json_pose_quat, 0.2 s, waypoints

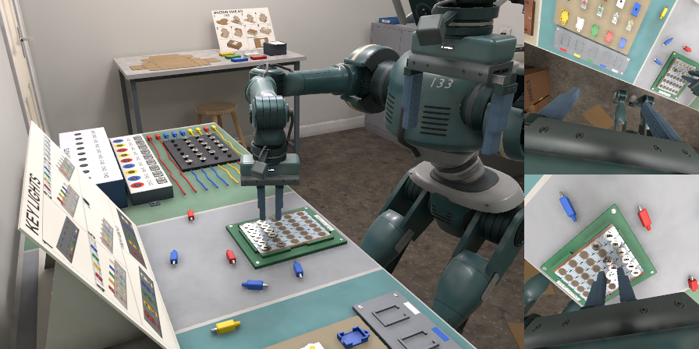R 518 -4 57, 0 -1 -100, 85 -53 1, 20. L 456 323 307, 0 0 -100, 0 -100 0, 110. Base. Camera 950 663 501, -48 -77 -41, -84 54 -3
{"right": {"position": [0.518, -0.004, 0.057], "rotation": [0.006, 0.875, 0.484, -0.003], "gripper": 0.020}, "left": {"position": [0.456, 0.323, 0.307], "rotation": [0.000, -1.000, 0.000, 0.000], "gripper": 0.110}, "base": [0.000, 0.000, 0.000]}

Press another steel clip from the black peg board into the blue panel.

{"right": {"position": [0.526, 0.024, 0.047], "rotation": [0.007, 0.904, 0.428, 0.001], "gripper": 0.000}}
